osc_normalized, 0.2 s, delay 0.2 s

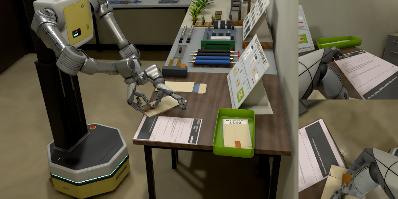R 603 -158 33, 68 30 -67, -39 -63 -67, 7, tips 16 35 134, 16 70 135, 7 48 78, -11 43 71. L 709 -150 27, 14 -61 -78, -98 1 -18, 104, tips 6 40 114, 25 -142 112, 6 -143 112, -11 -143 108. Base. Camera 1435 -1561 1000, -44 75 -49, 88 46 -7

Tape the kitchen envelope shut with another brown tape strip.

[-0.019, -0.043, 0.010, 0.000, 0.000, 0.000, 0.89, 0.000, 0.000, 0.000, -0.001, -0.010, 0.003, 0.001, -0.007, 0.009, 0.000, 0.000, 0.000, 0.000, 0.000, 0.000, 0.000, 0.000, 0.000, -1.00, 0.000, 0.000, 0.000, 0.000, 0.000, 0.000, 0.000, 0.000, 0.000, 0.000, 0.000, 0.000, 0.000, 0.000, 0.000]
